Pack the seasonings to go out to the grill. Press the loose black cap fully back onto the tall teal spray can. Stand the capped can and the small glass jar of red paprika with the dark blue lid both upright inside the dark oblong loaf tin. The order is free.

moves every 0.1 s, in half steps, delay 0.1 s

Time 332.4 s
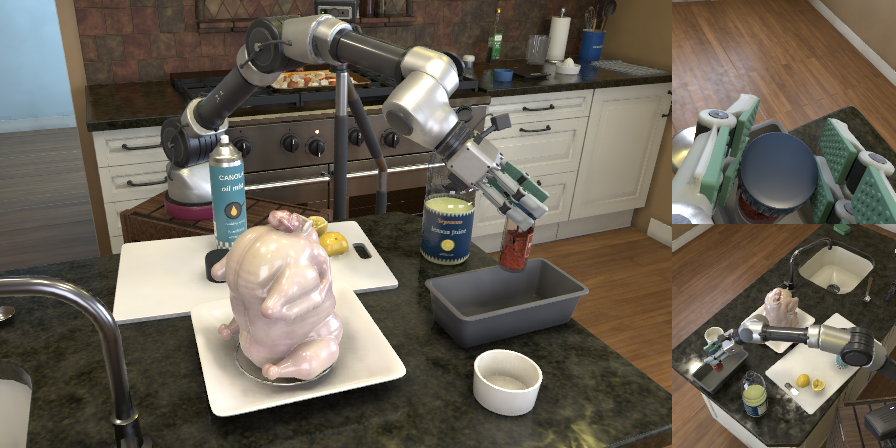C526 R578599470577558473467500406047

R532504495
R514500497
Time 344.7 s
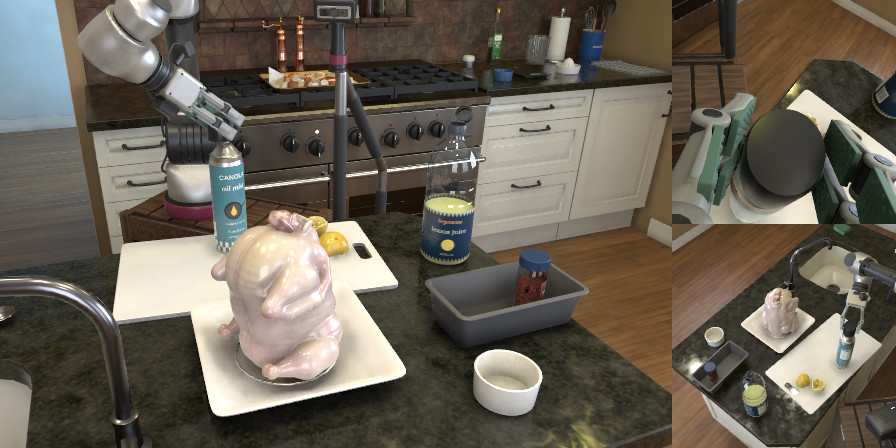C526 R446581524557564551566500425053

R502528504
R501522506
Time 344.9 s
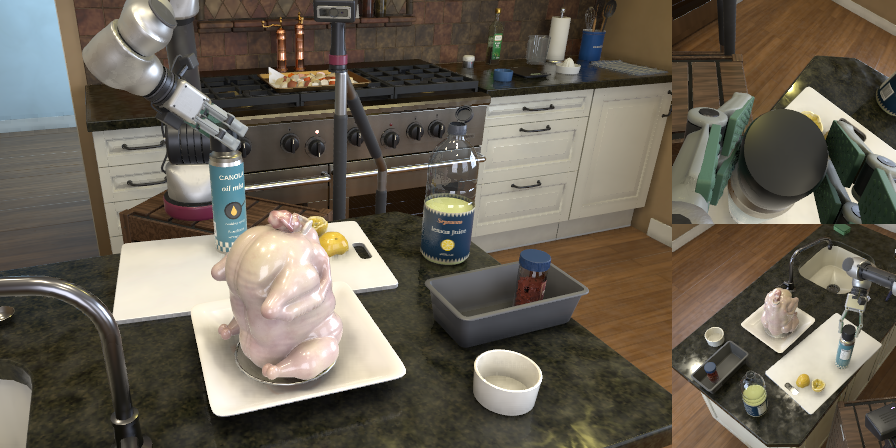C526 R446586525557564551566500425055

R502512504
R503508502
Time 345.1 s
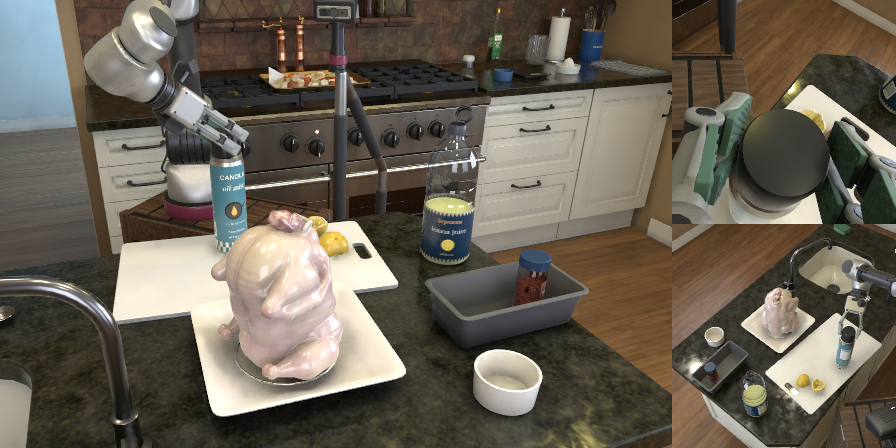C526 R446587525557564551566500425058

R502498501
R500488500
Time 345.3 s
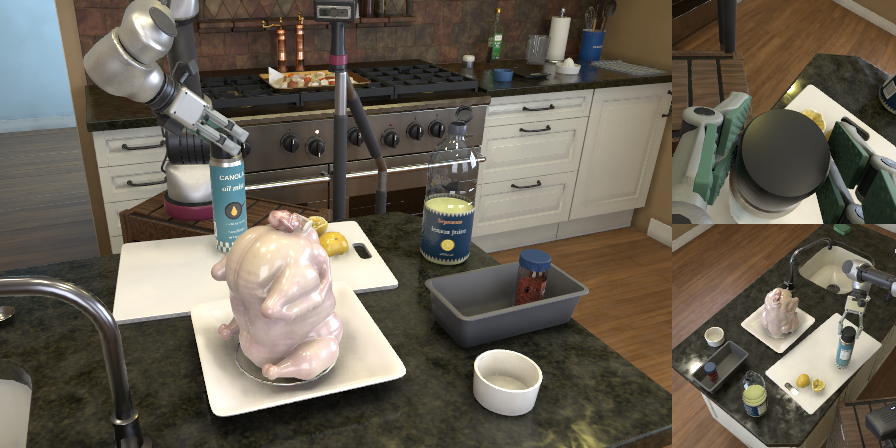C526 R446587525557564551566500425059

R500472500
R499460502
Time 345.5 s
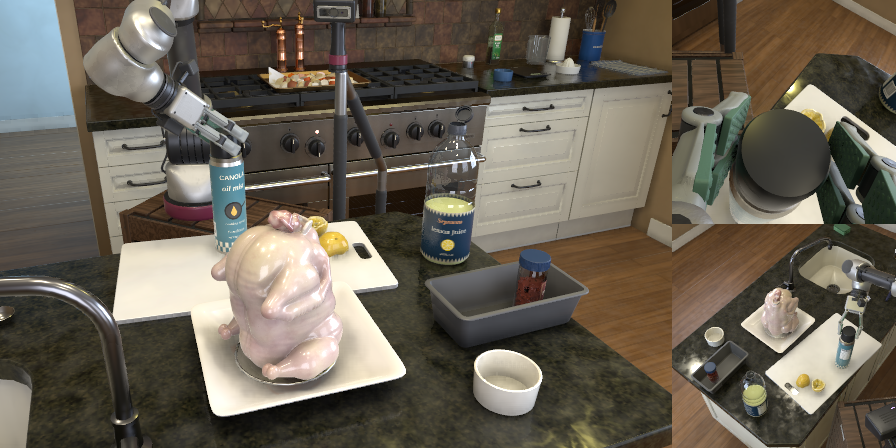C526 R446587525557564551566500425059

R499460502
R499468502
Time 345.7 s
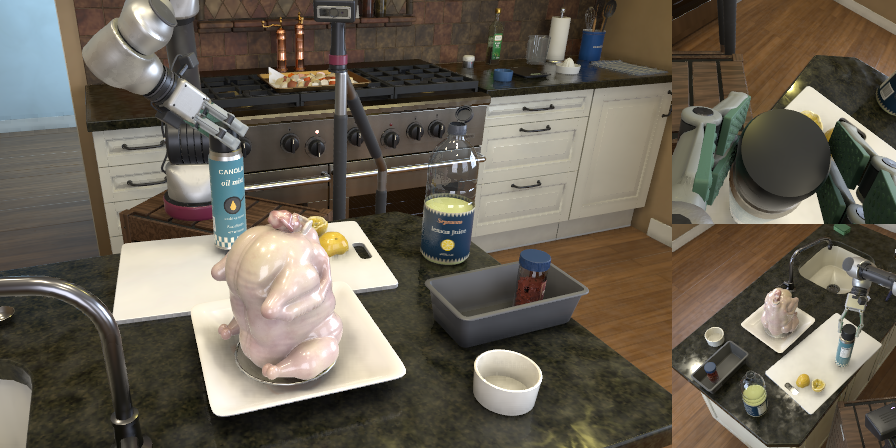C526 R446583525557565551566500425059

R499480502
hold
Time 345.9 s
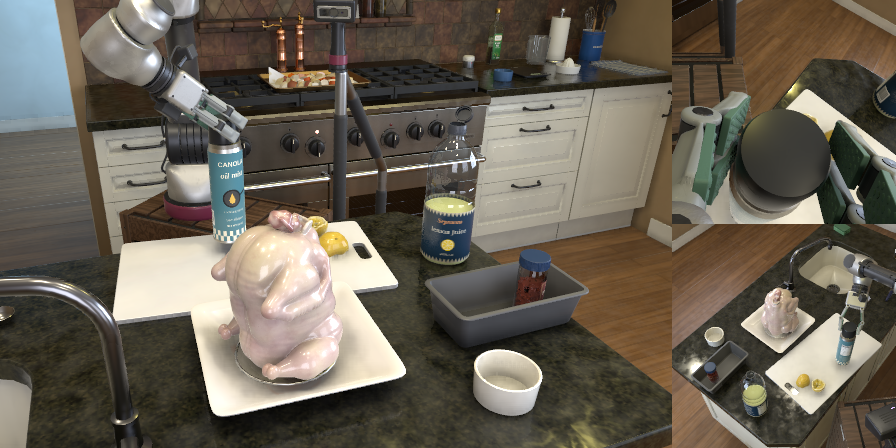C526 R446580524557565551566500425060

hold
hold
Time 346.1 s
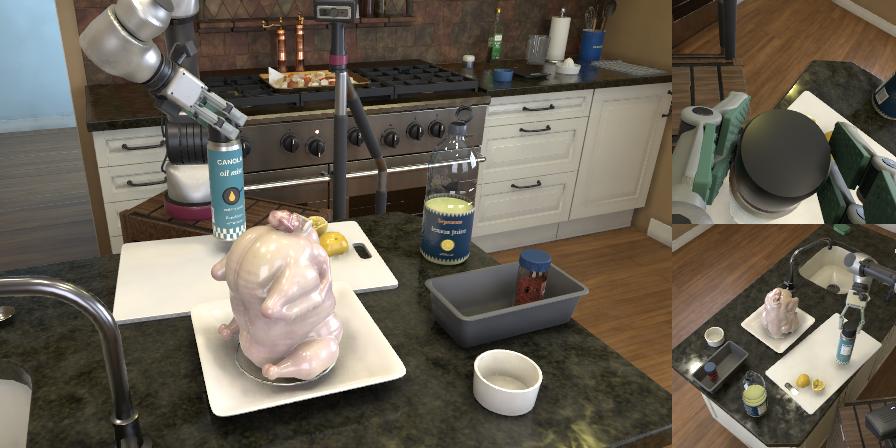C526 R446580524557564551566500425060

R502474501
R508452498500502500500
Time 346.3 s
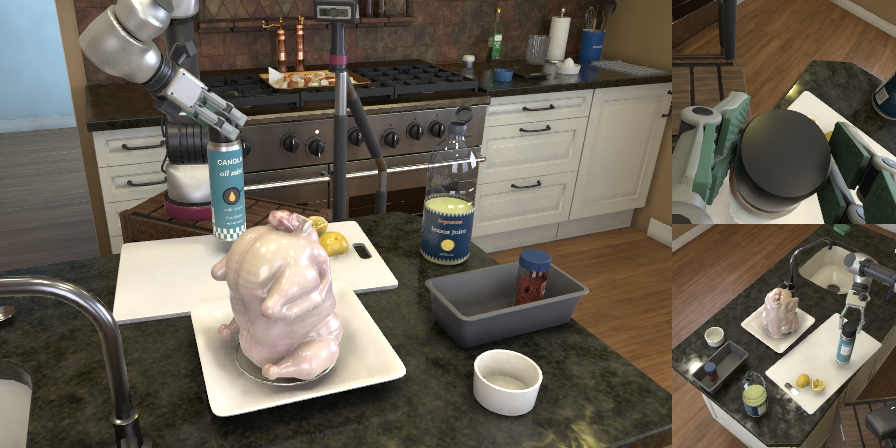C526 R446579524557564551566500425060

R532438485498512499500
R558438471499522497500
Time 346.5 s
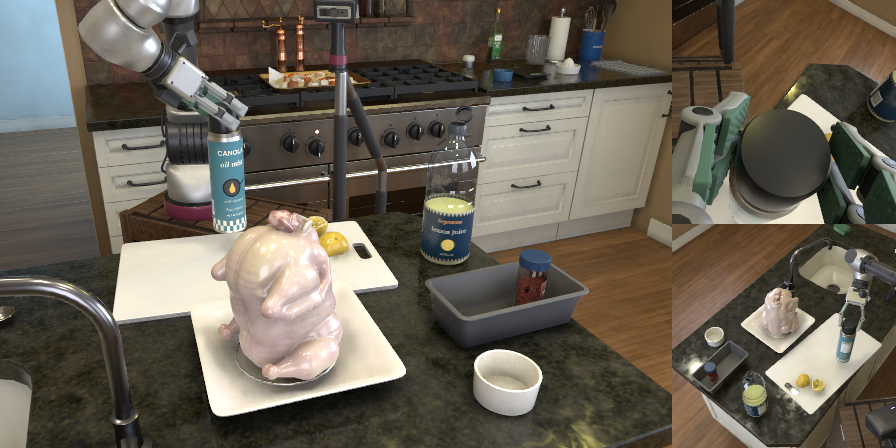C526 R447574524558565550565500424060

R581454457499530497500
R595474447501534498500
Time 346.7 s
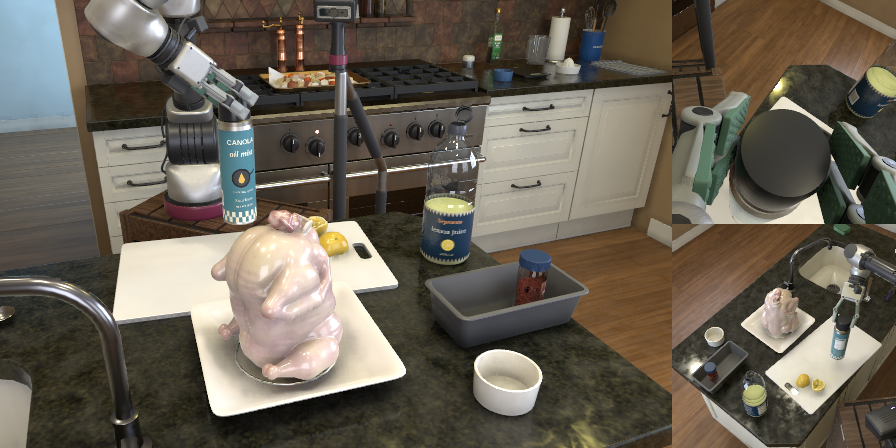C526 R454568520562565544558500419060

R601486445501538498500
R601492445498538499500
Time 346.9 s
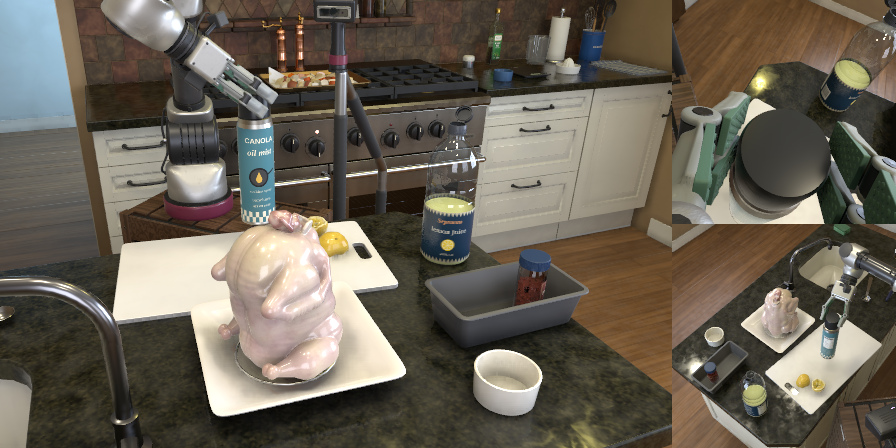C526 R465566513567564537547501412060

R601494445498538499500
R601496442498538499500
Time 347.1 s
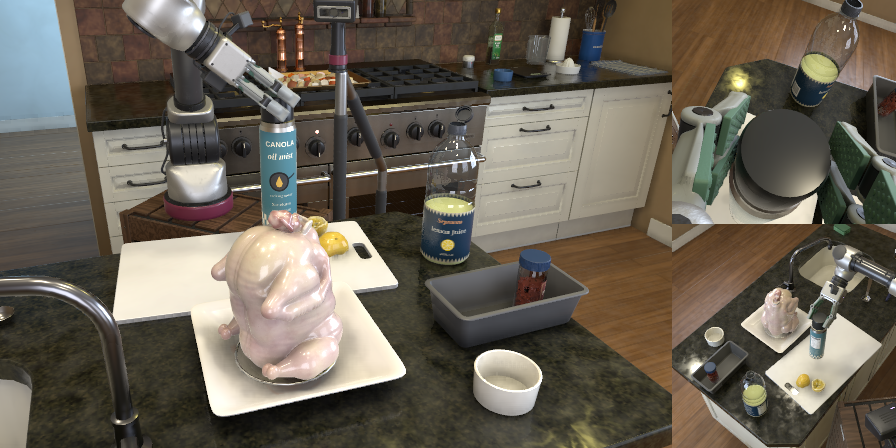C526 R476566507571565527535500406060

R601496445498540499500
R601496445498540499500
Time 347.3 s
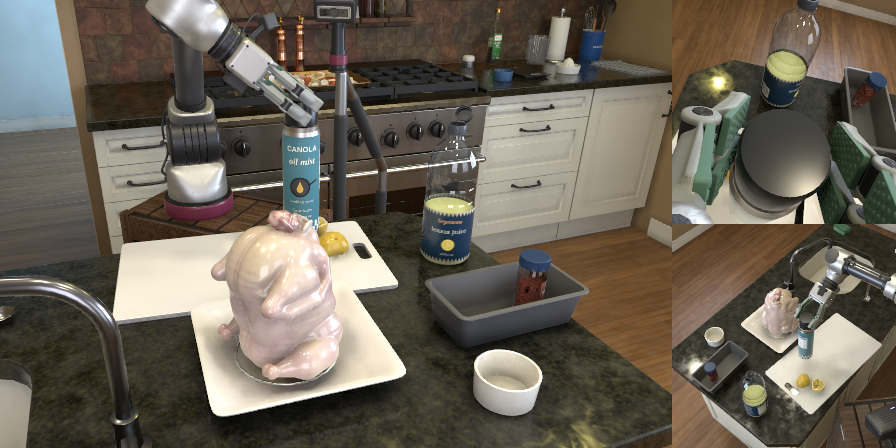C526 R487566501574565517522500403060

R598494445498538499500
R598494442498538499500
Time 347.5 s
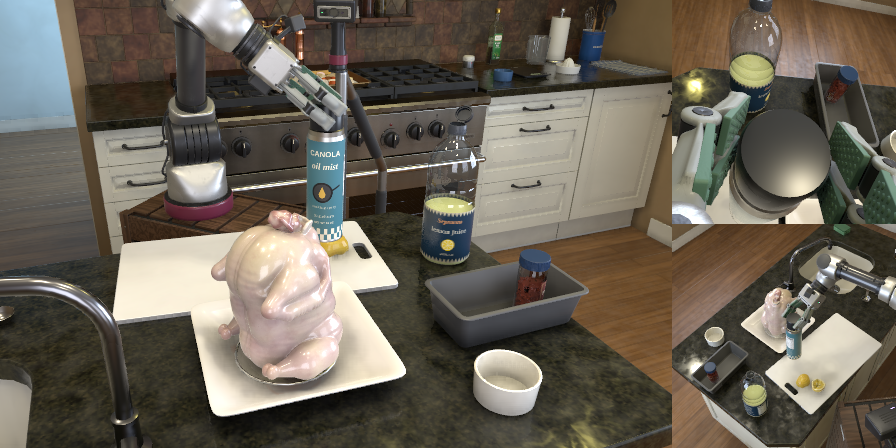C526 R498566495576565507509500400060

R600496443498538499500
R601496445497538498500
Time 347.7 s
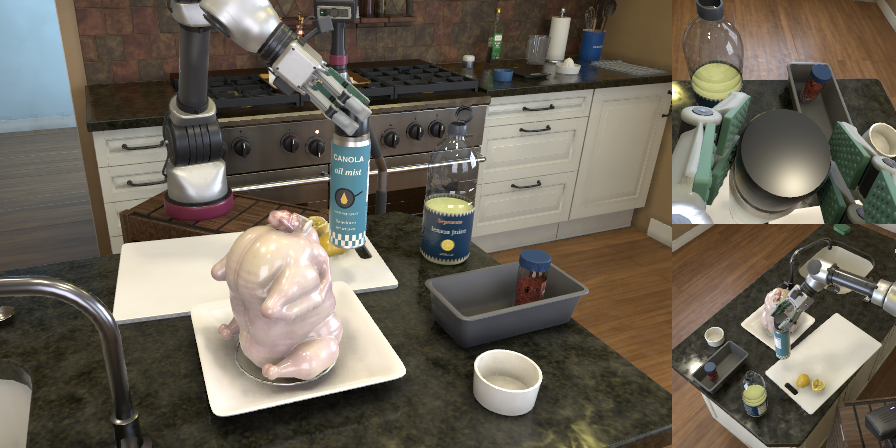C526 R508566488576565497495500400060

R598494445498538496500
R598494445499538497500
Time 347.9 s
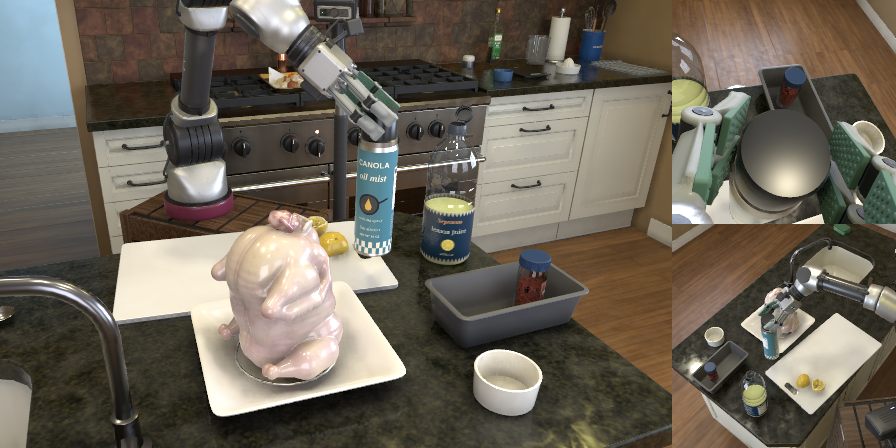C526 R519566482575565486482500402060

R598494445498538499500
R598494445498538499500
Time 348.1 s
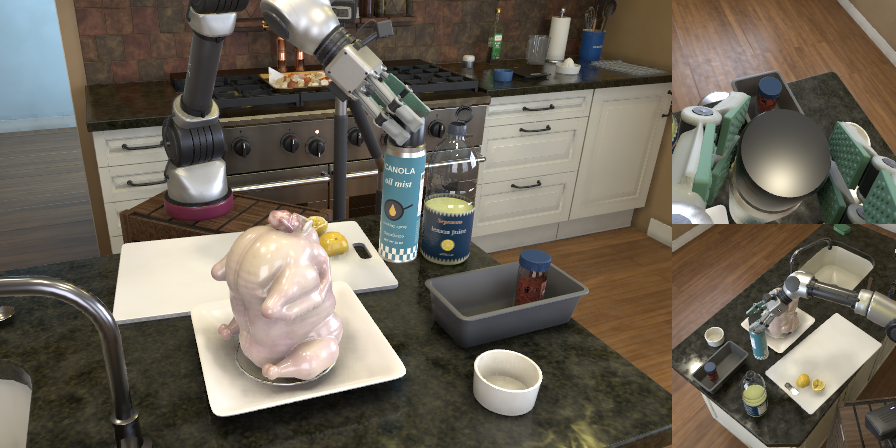C526 R530566476572565477469501405060

R596494446497538498500
R592496448497536498500
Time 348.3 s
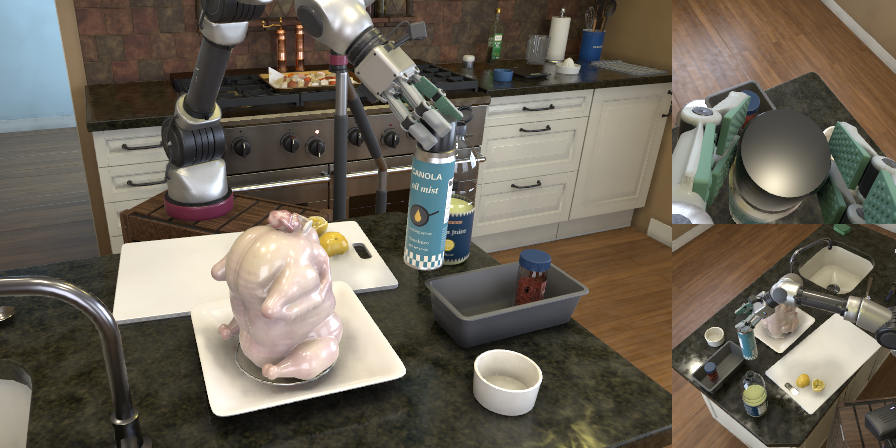C526 R540566470568565467456501410060

R581494457497530498500
R566494465497524498500
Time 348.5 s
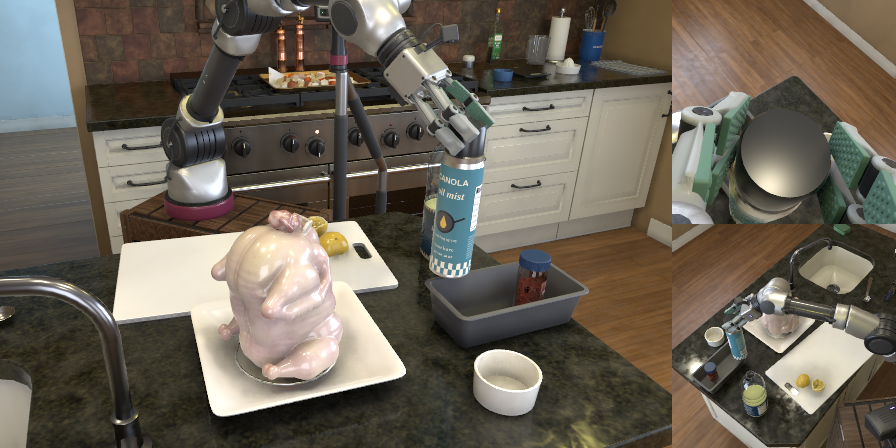C526 R550566464564565459446500416060

R547492476497516498500
R532494485498508499500
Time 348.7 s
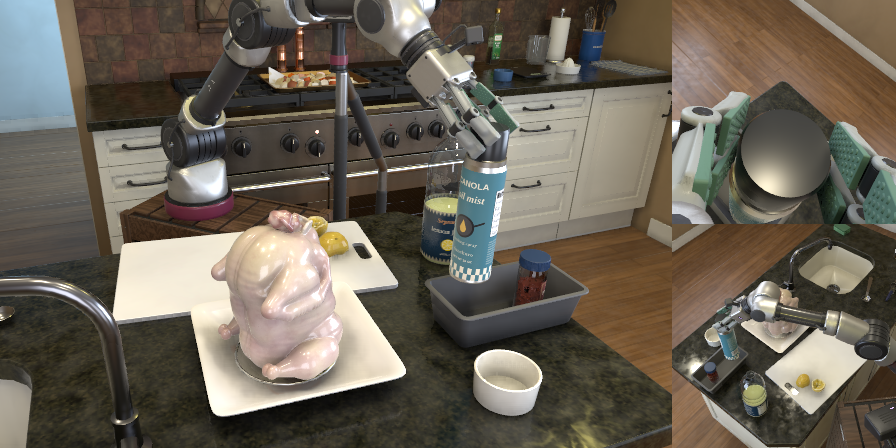C526 R556566461560565454439500420060

R514494493
hold
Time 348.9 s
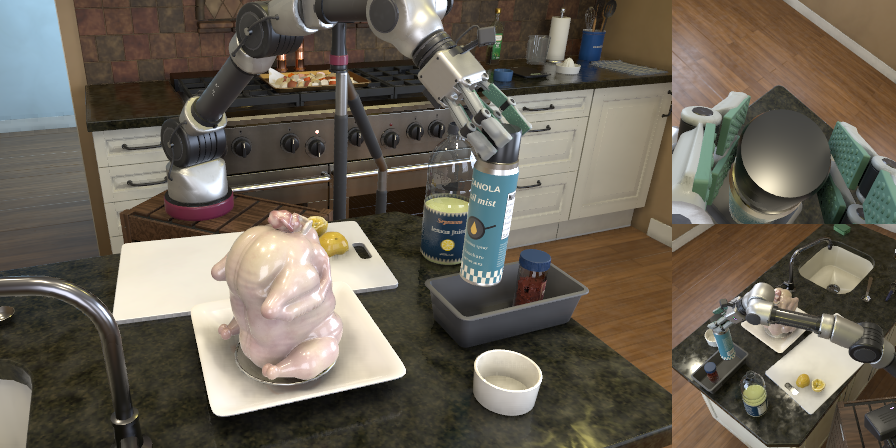C526 R559566459560565453438500422060

R498494503498500499500
hold
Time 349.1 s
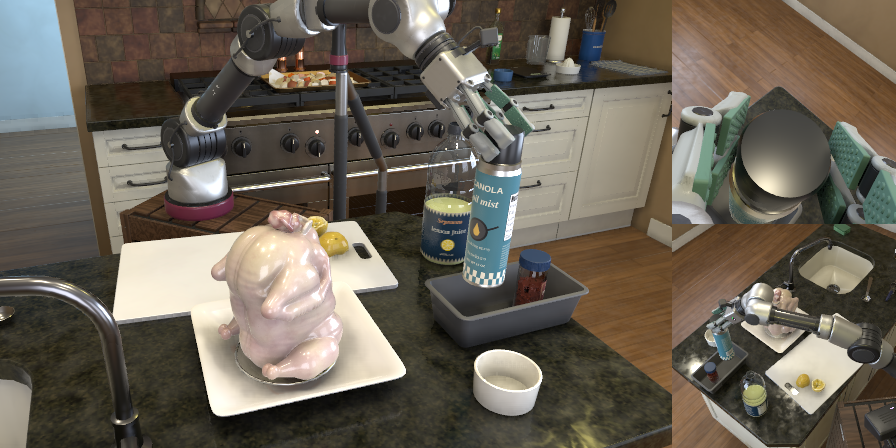C526 R560566459560564452438500422060

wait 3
R498492503
R495492504
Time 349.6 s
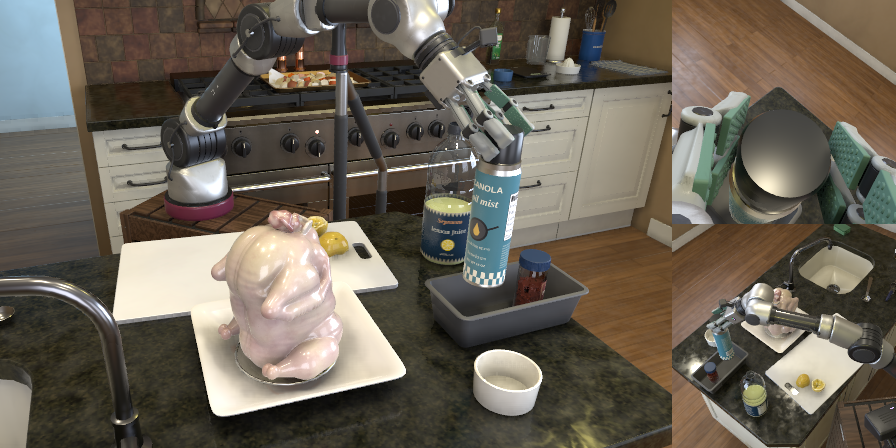C526 R560566459560564452438500422060

hold
hold
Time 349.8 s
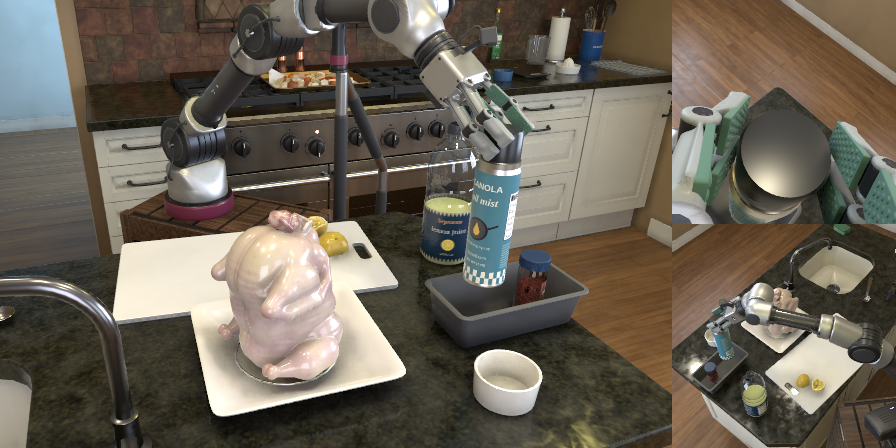C526 R559566459560564452438500422060

hold
R499514504
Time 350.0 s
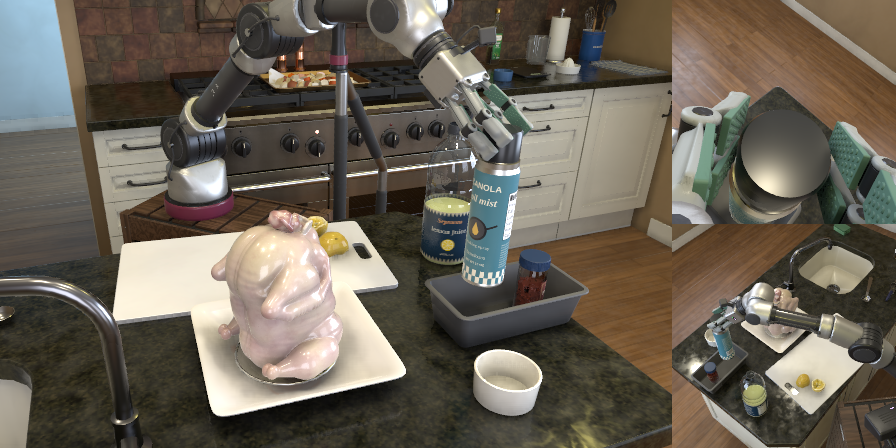C526 R559566459560564452438500422060

R501538503
R502564504
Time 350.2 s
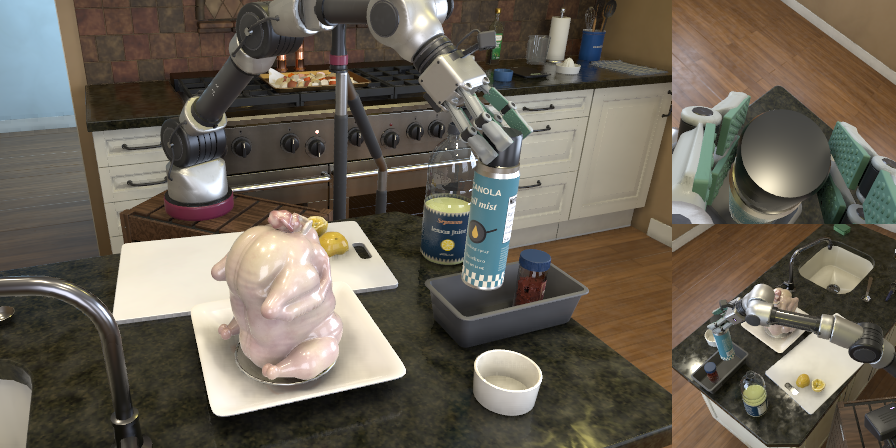C526 R559569459560564452438500422060

R499576504
R498570506
